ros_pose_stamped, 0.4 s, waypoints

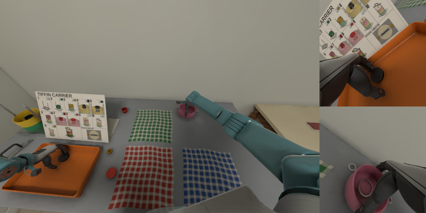R 640 -375 42, 0 0 -100, 86 -51 0, 96, tips 16 -23 117, 21 112 120, 4 110 123. L 483 446 29, 0 0 -100, -98 21 0, 66, tips 15 -6 125, 21 -87 126, 4 -87 125. Base. Head -15 44. Camera 132 -21 632, 69 -19 -69, -26 -97 0
right_pose: {position: {x: 0.6398, y: -0.3746, z: 0.0425}, orientation: {x: 0.870, y: 0.493, z: -0.001, w: 0.002}}
right_gripper: {position: 0.0960}
right_thumb: {thumb_x: 0.0160, thumb_y: -0.0229, thumb_z: 0.1174}
right_index: {index_x: 0.0214, index_y: 0.1121, index_z: 0.1198}
right_middle: {middle_x: 0.0040, middle_y: 0.1102, middle_z: 0.1233}
left_pose: {position: {x: 0.4833, y: 0.4460, z: 0.0285}, orientation: {x: -0.628, y: 0.778, z: 0.001, w: 0.002}}
left_gripper: {position: 0.0659}
left_thumb: {thumb_x: 0.0150, thumb_y: -0.0063, thumb_z: 0.1246}
left_index: {index_x: 0.0211, index_y: -0.0872, index_z: 0.1255}
left_middle: {middle_x: 0.0040, middle_y: -0.0871, middle_z: 0.1253}
base: {forward: 0.0000, left: 0.0000, turn_left: 0.000}
head: {pan: -0.261, tilt: 0.769}

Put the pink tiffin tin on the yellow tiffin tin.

right_pose: {position: {x: 0.6382, y: -0.3742, z: 0.0732}, orientation: {x: 0.870, y: 0.493, z: -0.002, w: 0.000}}
right_thumb: {thumb_x: 0.0141, thumb_y: -0.0007, thumb_z: 0.1236}
right_index: {index_x: 0.0203, index_y: 0.0923, index_z: 0.1255}
right_middle: {middle_x: 0.0048, middle_y: 0.0966, middle_z: 0.1248}
left_pose: {position: {x: 0.4835, y: 0.4459, z: 0.0285}, orientation: {x: -0.628, y: 0.778, z: 0.001, w: 0.003}}
left_gripper: {position: 0.0657}
left_thumb: {thumb_x: 0.0151, thumb_y: -0.0064, thumb_z: 0.1246}
left_index: {index_x: 0.0210, index_y: -0.0876, index_z: 0.1253}
left_middle: {middle_x: 0.0041, middle_y: -0.0878, middle_z: 0.1253}
